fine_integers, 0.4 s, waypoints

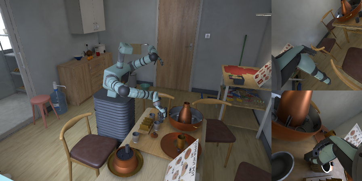R 597 -255 847, 0 1 -100, 87 -50 -1, 22, tips 12 22 104, 17 56 106, 3 57 105. L 350 446 1102, 0 0 -100, -100 9 0, 81, tips 13 10 103, 18 -89 104, 3 -90 105. Base. Camera 876 -1447 1658, -36 83 -42, 92 39 -1
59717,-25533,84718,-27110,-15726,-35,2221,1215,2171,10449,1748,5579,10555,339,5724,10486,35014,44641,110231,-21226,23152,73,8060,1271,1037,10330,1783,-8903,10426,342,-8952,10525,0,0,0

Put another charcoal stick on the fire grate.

58641,-31399,90174,-27098,-15725,-13,750,1361,3614,10034,1700,4517,10246,351,5390,10307,34959,44645,110247,-21223,23147,62,8060,1270,1037,10330,1783,-8903,10426,342,-8952,10525,-10,4,1
